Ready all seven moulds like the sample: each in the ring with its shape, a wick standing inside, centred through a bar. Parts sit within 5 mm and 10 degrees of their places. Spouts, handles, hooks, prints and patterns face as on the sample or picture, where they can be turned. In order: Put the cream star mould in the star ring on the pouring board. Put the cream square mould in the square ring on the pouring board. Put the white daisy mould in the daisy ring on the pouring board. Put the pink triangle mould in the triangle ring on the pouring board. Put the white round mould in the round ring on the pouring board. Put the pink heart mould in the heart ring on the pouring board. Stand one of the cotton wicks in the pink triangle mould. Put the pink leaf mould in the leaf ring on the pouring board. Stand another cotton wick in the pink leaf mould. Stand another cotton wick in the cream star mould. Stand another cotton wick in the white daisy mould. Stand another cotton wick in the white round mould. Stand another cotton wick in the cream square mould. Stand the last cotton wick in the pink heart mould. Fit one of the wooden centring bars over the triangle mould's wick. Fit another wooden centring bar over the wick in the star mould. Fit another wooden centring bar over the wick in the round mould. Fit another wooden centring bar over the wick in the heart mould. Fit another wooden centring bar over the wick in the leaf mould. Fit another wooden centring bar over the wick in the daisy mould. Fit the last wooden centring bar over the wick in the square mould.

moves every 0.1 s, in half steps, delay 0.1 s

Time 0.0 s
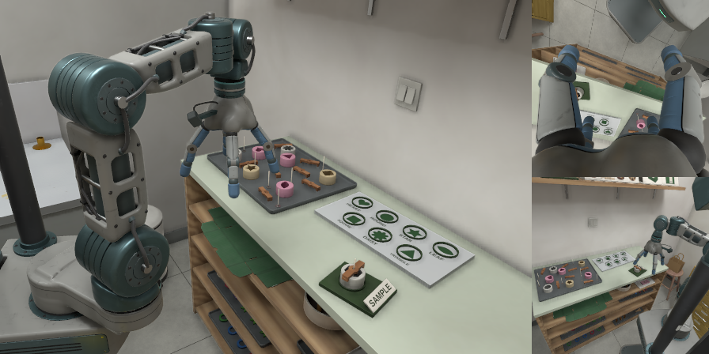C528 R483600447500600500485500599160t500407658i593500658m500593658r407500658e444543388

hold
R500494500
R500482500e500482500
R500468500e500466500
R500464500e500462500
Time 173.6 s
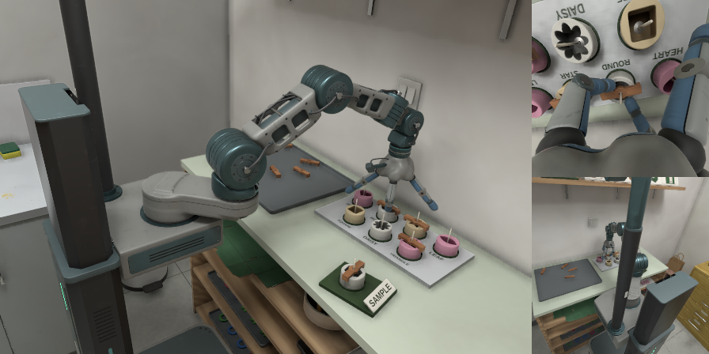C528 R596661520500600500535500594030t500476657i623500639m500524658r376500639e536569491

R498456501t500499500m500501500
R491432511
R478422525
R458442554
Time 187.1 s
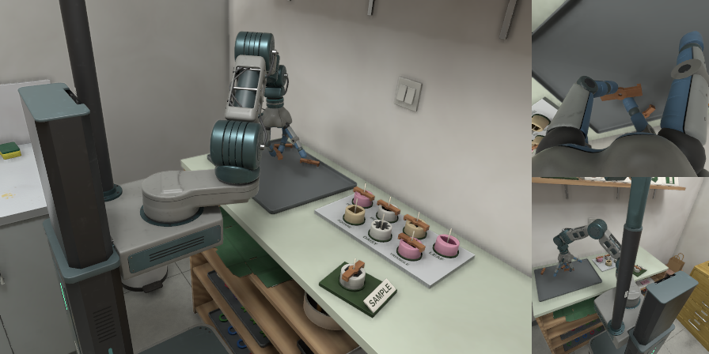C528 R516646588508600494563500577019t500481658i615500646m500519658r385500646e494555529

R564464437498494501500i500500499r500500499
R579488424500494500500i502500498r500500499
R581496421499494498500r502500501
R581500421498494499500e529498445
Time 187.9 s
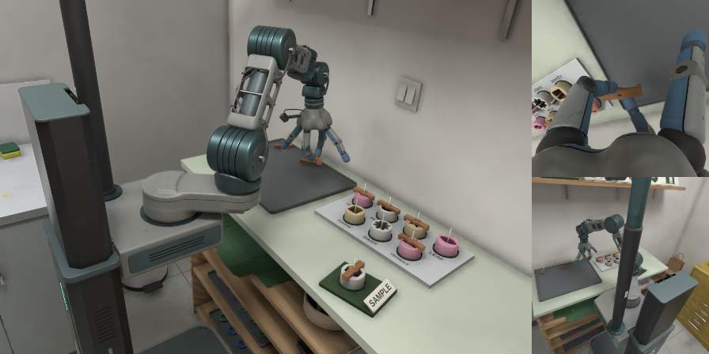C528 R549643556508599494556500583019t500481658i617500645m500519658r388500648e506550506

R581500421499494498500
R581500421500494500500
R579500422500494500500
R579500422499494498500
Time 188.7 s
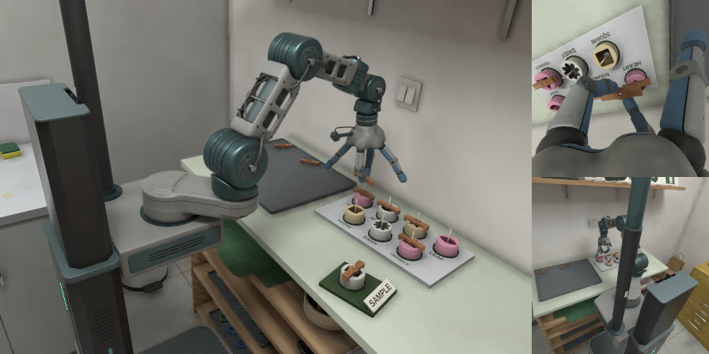C528 R581643525509599495549500587019t500481658i617500645m500519658r388500648e519552491

R579500422499494498500e538526466
R578500420500494500500
R579500422500494500500
R579500424499494498500
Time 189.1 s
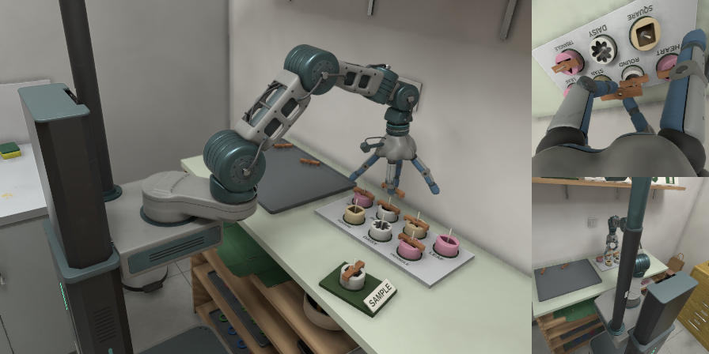C528 R600643506509600495544500590019t500481658i617500645m500519658r388500648e528558484

R579500424499494498500
R579500422499494498500
R579502422499494498500
R574504427
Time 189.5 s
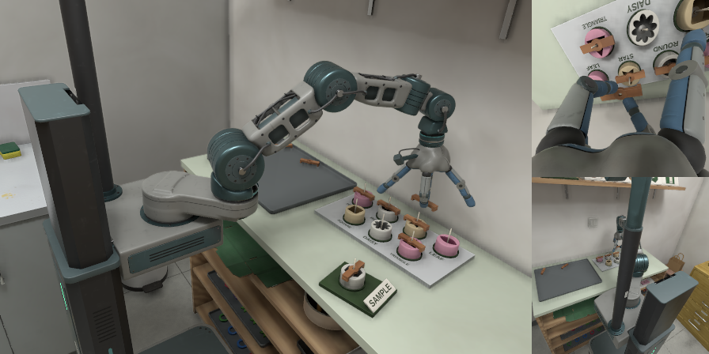C528 R617643490509599496540500592019t500481658i617500645m500519658r388500648e539567480

R566508434499498498500
R549514454
R529518472
R513512488
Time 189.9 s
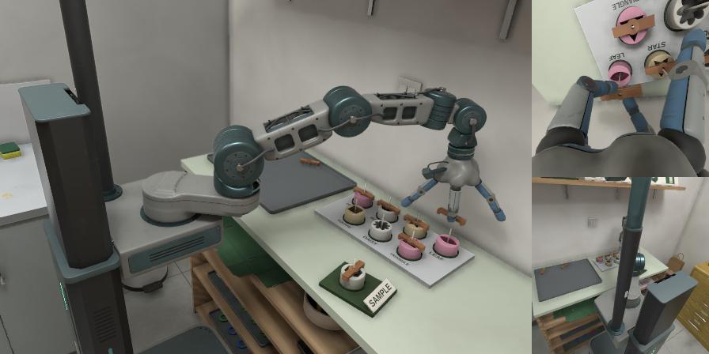C528 R625646481509599496539500592019t500481658i617500645m500519658r389500648e547579478

R505504496
R502500499
hold
hold
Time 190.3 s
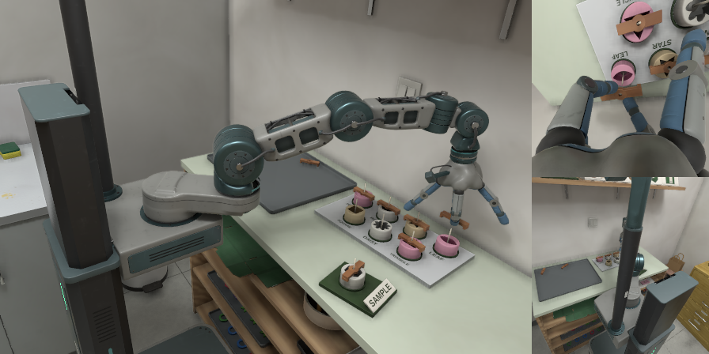C528 R626647481510599496539500592019t500481658i617500645m500519658r389500648e548580479

hold
R500516500500498500500
R500532500500494500500
R500540500500494500500
R501536502500494500500
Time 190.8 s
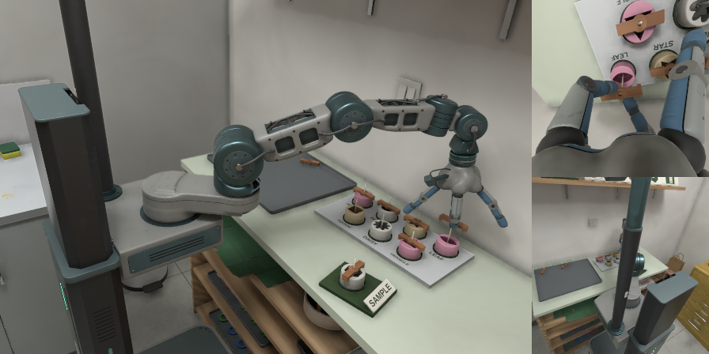C528 R626652480510599496536500593019t500481658i617500645m500519658r389500648e548581478

R501536502
R500536500
R499534498
R500528500t500503499m500494497e500514492
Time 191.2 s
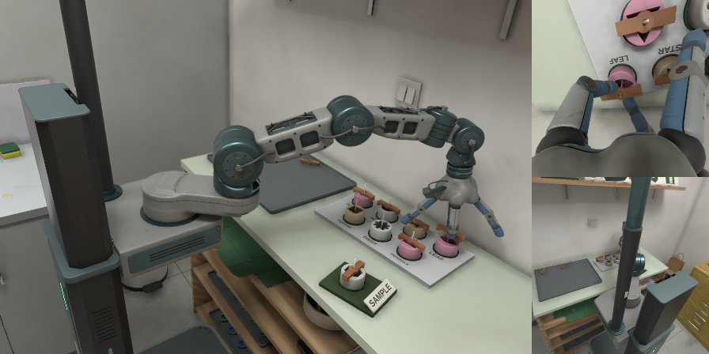C528 R626659481510599496535500594019t500481658i617500645m500519658r389500648e549583477

R500516500t500501500m500498499
Rt500499500m500501500
Rt500497499m500504500
Rt500495500m500505500
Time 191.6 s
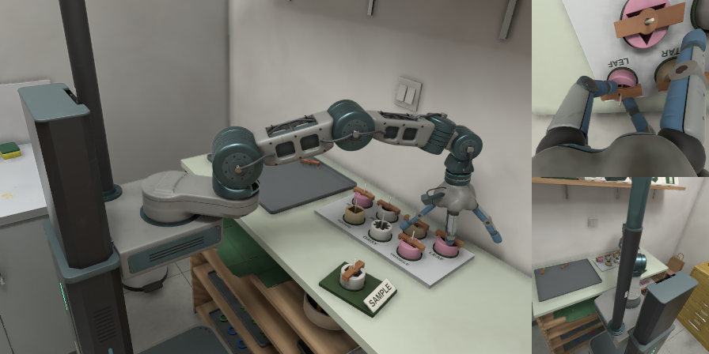C528 R626662481510599496535500594021t500480658i617500645m500520658r389500648e549585476

Rt500496500
Rt500498500m500504501
Rm500504501
hold
hold
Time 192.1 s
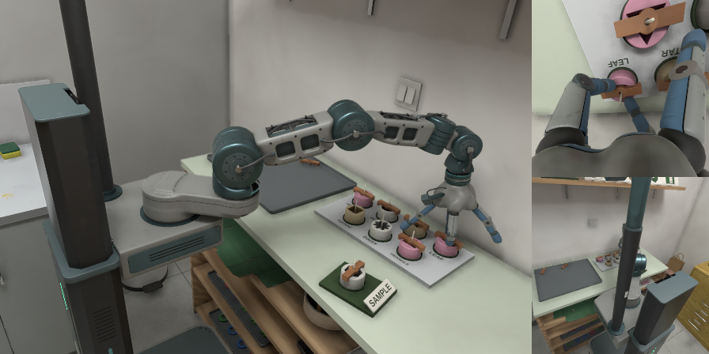C528 R626662481510599496535500594029t500476657i617500645m500524658r389500648e549585476

R500480500m500503501
R499458502t500499500i502500498m500504500r496500498
R496432507i505500496m500501500r492500494
R488422516i506500495m500499499r491500493
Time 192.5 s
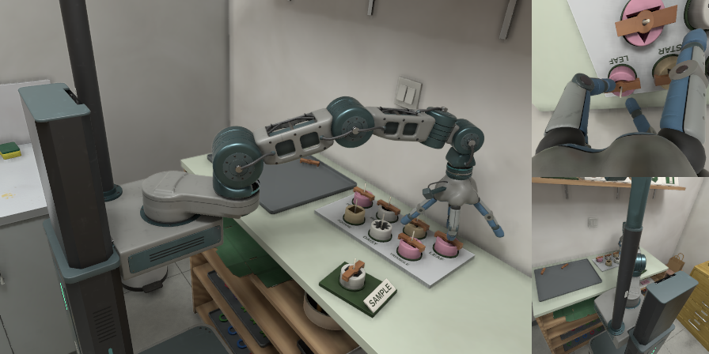C528 R626654481510599496535500594033t500475657i618500643m500527658r385500646e548581477

R470438545501504502500r493500494
R451464573501506502500i503500497r495500496
R442484591501508502500i502500498m500499500r497500497
R440494591501510502500r498500498e464462532
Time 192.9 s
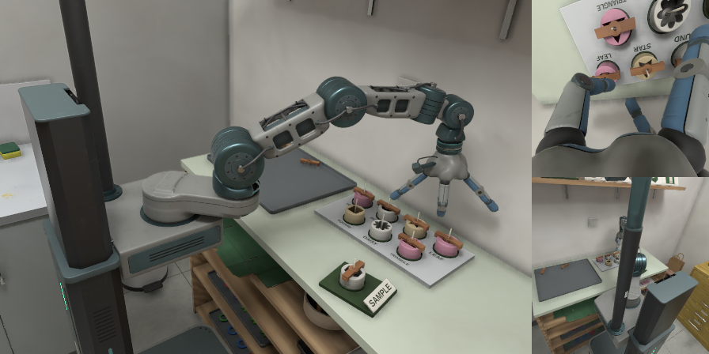C528 R617644495510599496539500592032t500475657i623500639m500526658r377500639e541570482

R440500591501512504500i501500499
R440500591501514504500
R438500594501512504500
R440500593501512504500
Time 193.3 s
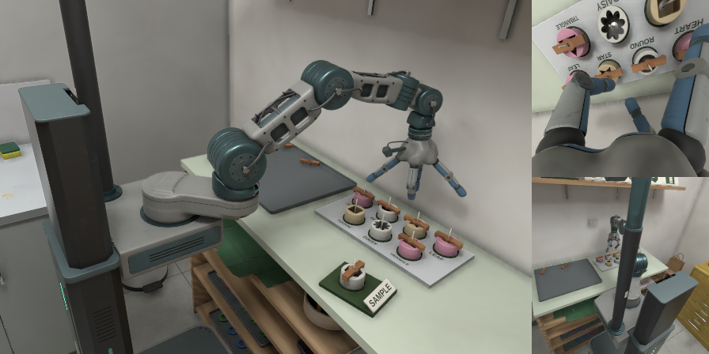C528 R602644516507600496548500588032t500475657i624500639m500525658r376500638e534564490

R442500591503512503500
R440500591503512503500
R440500593503512503500e476492539
R440500593501512502500e477500542
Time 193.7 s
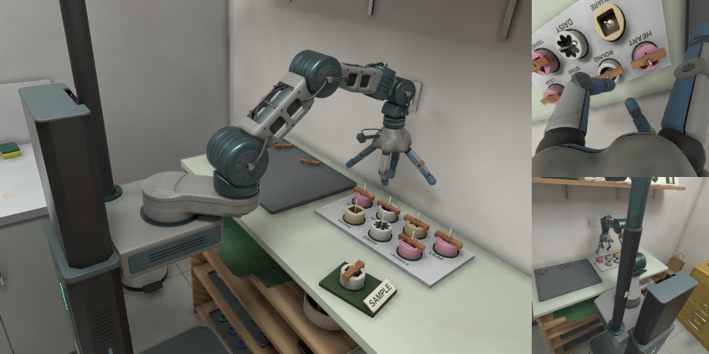C528 R591644534506600497555500583032t500475657i624500639m500525658r376500638e528561499

R442500591501512502500
R440500591503512503500
R440500591503514503500
R440500591503514503500
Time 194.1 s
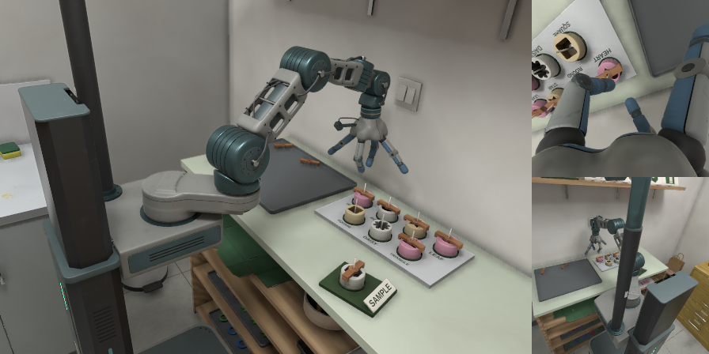C528 R578645553504600497563500578032t500475657i624500639m500525658r376500638e524561508

R440500593501512502500
R440500593501512502500
R440500591502512501500
R441500589503512503500
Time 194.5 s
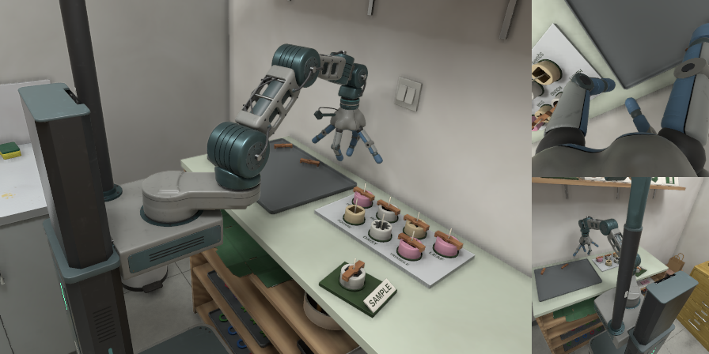C528 R564645575502600498571500570032t500475657i624500639m500525658r376500638e519562520

R442500591503512503500e482520551
R442500593502512501500e479522554
R440500591502512501500e478524559
R440502591502512501500
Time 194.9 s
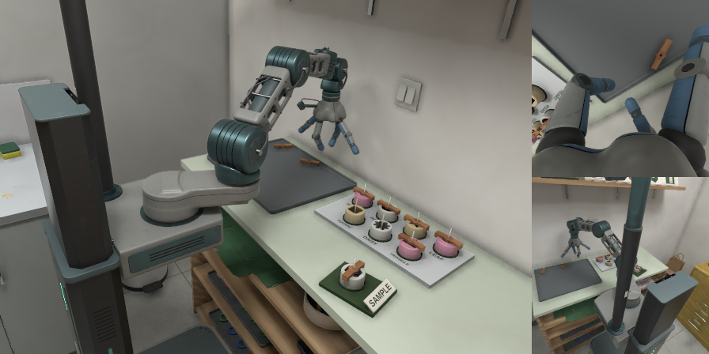C528 R551644594501600499577500564032t500475657i624500639m500525658r376500638e514567532

R442512591502508501500
R446524583502506501500
R464550555
R485570525
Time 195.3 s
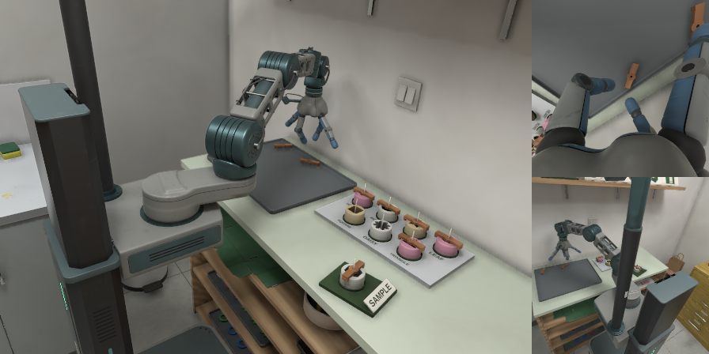C528 R541650608500600499580500561032t500475657i624500638m500525658r376500638e509573545

R498566507
R499546502
R500522500
R501508498
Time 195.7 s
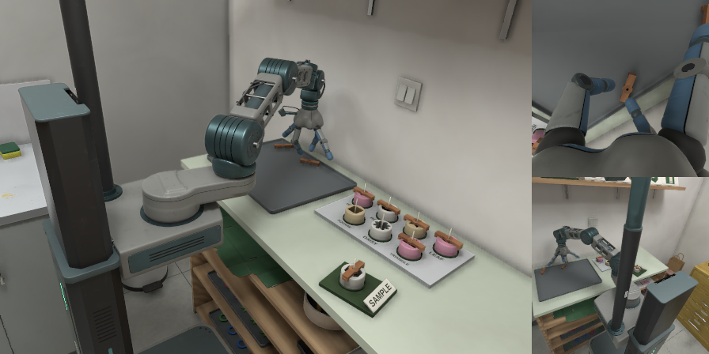C528 R541660609500600500580500561032t500475657i624500638m500525658r376500638e510577547

hold
hold
hold
R500518500
R501536498
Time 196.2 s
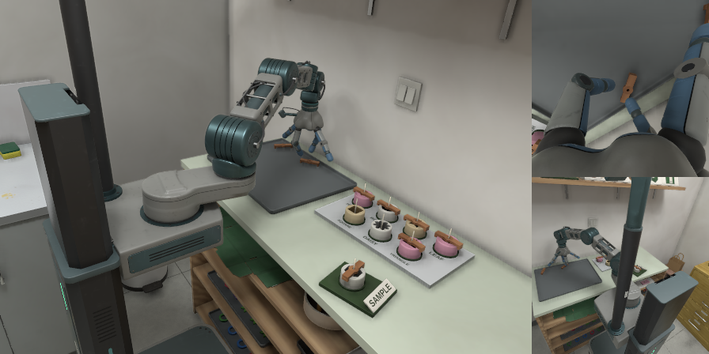C528 R541661609500600500580500561032t500475657i624500638m500525658r376500638e510577547

R501540498
R499530498
R497518497
R495512491
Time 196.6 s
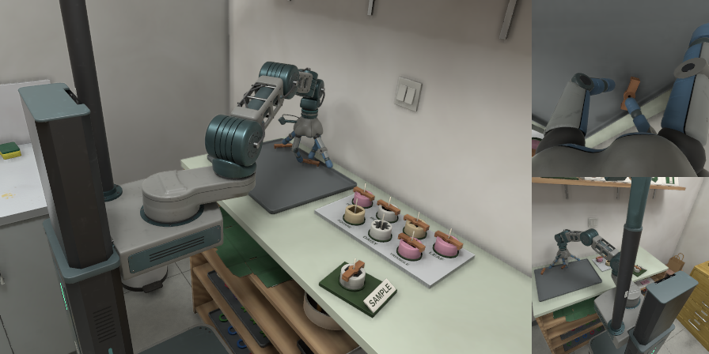C528 R541668609500600500580500561032t500475657i624500638m500525658r376500638e511580547

R496504487
R495502483
R495500485e502498485
R495494489e500496487
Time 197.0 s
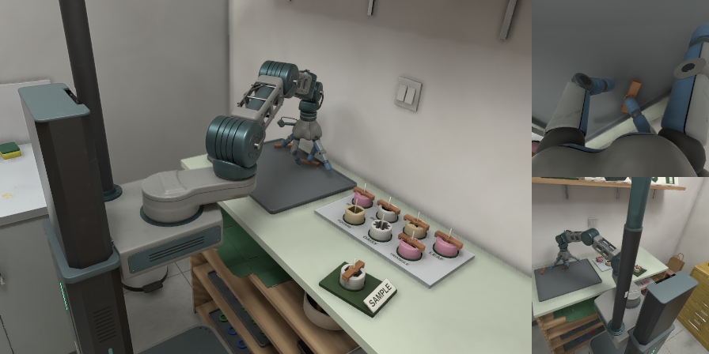C528 R540669606500600500579500561031t500475657i624500638m500525657r376500638e511578545

R498480492
R502464499
R511458509
R522458518
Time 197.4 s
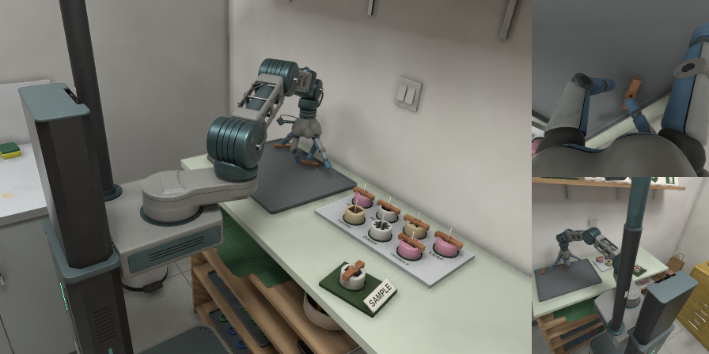C528 R540663606500600500580500561032t500475657i624500638m500525658r376500638e510576544

R525474522
R521490521
R512498513
R506500507
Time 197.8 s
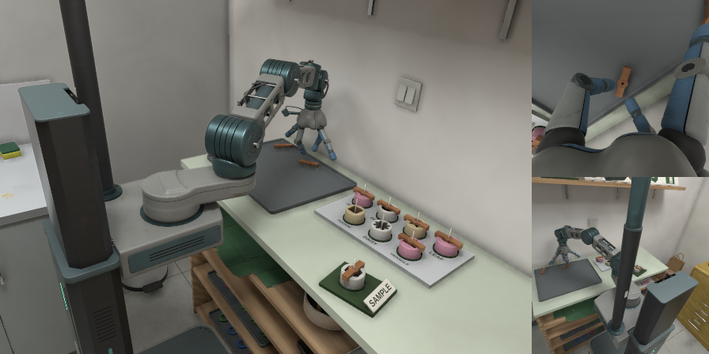C528 R545659609500600500580500561032t500475657i624500638m500525658r376500638e512579547

R502500501
hold
hold
hold
R500516500500502500500
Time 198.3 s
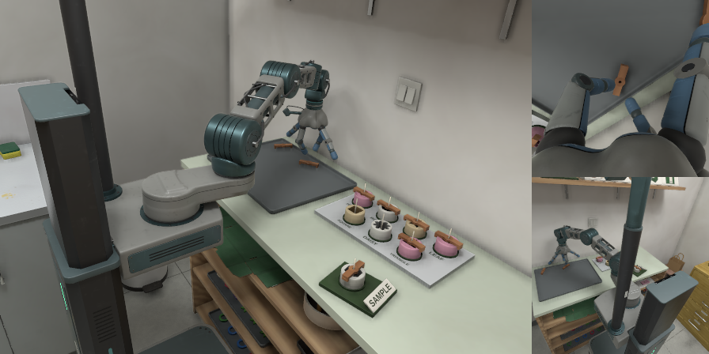C528 R545659610500600500580500561032t500475657i624500638m500525658r376500638e512579548

R498534501
R498548501
R500550500t500505500m500495500
R499540498
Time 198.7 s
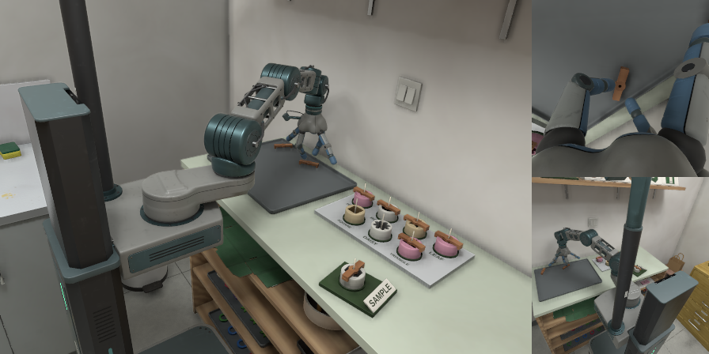C528 R545667610500600500580500560031t500475657i624500638m500525658r376500638e512583549

R500528500t500505500m500494500
R500514500t500505500m500494500
Rt500505500m500494500
Rt500503498m500495497r501500501
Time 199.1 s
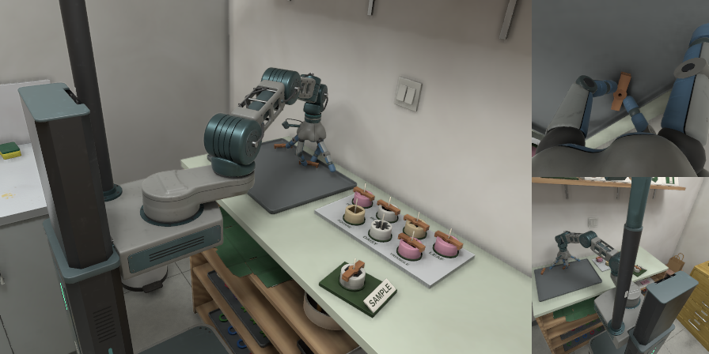C528 R545672610500600500580500560020t500481658i624500638m500520658r376500638e512584549

Ri497500503r504500504
Ri496500504r505500505
Ri495500504r507500506
R500496500i496500503r504500503
